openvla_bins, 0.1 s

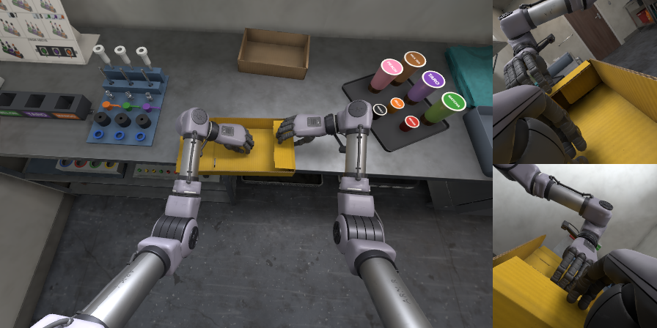R 142 -78 734, -44 30 85, -90 -20 -39, 48, tips 14 13 124, 23 74 125, 5 76 125, -13 72 122, -34 74 110. L -9 -49 776, 34 34 87, -94 9 34, 6, tips 15 -38 123, 21 -59 125, 5 -59 126, -12 -59 122, -31 -60 109. Base. Head 3 69. Camera 1564, 0 -37 -93

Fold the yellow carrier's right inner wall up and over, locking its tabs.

128 128 129 127 139 124 88 128 127 128 128 128 128 128 129 128 128 128 128 128 128 128 128 128 128 128 128 128 110 128 128 128 128 128 128 128 128 128 128 128 128 128 128 128 128 128 128 128 128
